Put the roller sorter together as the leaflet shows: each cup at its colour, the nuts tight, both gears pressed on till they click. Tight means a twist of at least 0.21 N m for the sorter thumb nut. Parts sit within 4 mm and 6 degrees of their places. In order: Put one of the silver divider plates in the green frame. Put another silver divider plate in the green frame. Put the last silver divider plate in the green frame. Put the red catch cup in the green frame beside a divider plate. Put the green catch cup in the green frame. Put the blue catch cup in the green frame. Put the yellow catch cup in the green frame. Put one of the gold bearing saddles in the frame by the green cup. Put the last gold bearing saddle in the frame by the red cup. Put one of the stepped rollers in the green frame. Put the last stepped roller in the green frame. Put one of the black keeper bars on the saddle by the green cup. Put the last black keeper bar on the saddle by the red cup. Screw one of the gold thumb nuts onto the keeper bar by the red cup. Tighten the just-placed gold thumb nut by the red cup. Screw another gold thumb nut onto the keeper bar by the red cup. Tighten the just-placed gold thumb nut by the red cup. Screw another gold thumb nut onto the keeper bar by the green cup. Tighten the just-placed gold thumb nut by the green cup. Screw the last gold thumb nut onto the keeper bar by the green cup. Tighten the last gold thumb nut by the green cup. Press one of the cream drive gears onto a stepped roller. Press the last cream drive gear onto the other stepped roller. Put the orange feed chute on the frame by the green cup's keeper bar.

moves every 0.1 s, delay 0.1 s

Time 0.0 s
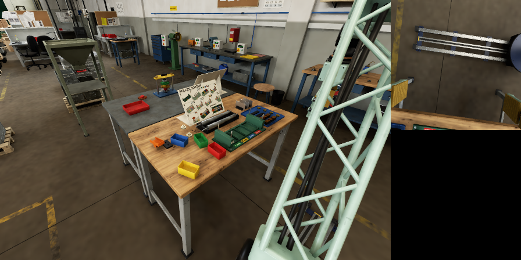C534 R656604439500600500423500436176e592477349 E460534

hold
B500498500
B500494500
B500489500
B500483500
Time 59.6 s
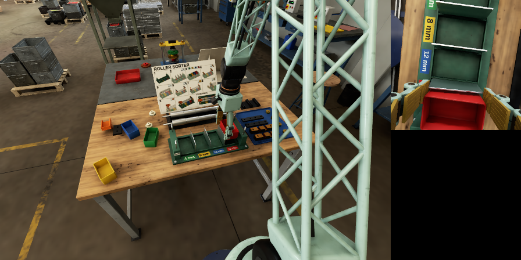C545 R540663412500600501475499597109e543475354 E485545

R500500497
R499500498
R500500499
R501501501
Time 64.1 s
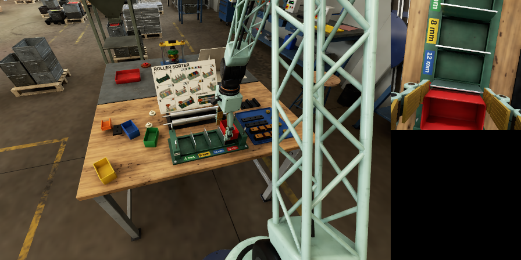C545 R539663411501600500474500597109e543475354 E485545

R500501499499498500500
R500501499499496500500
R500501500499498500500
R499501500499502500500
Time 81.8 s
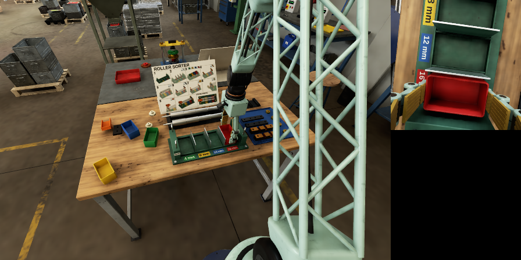C545 R548672413500600500474500597109e548481362 E485545

R499504500
R499503500
R500500500500500500500
hold
hold
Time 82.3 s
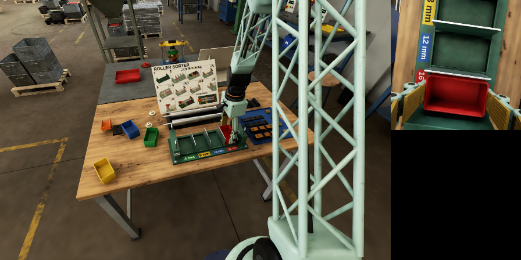C545 R548673413501600499474501597109e548482362 E485545

hold
hold
hold
R500500500500500500515
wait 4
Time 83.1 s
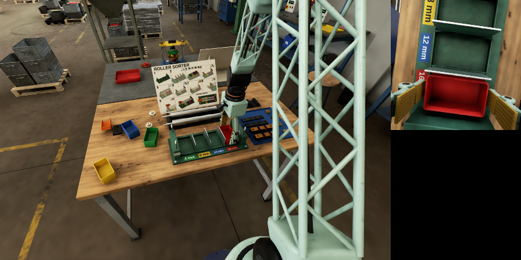C545 R548673413501600499474501597124e548482362 E485545

R500493500
R500483500500500500510
R495471500500498500500
R488463500500494500500
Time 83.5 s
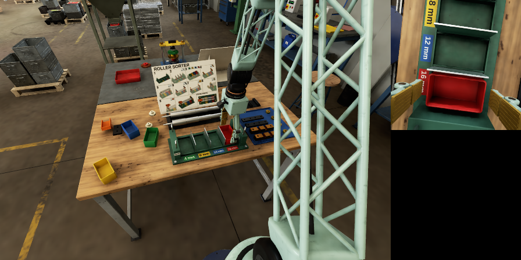C545 R547665413500600500473500596134e548477357 E485545

R478466499500485500500
R468476498500474500500
R461484499499468500500
R457486499499466500500
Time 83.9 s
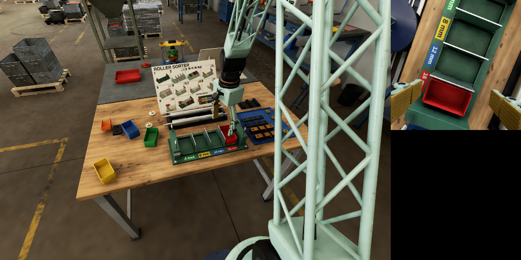C545 R534653413501600501442500581134e540470347 E485545

R456486499499466501500
R456487499499467501500
R457486498499467501500
R456486498499467502500
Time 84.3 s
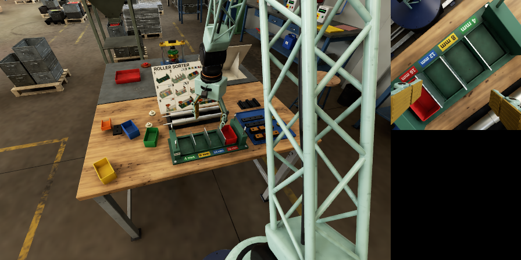C545 R515647412502600500409502541134e529468343 E485545

R456487499499468502500
R457488499499468501500
R456492499499467501500
R456497499499467502500
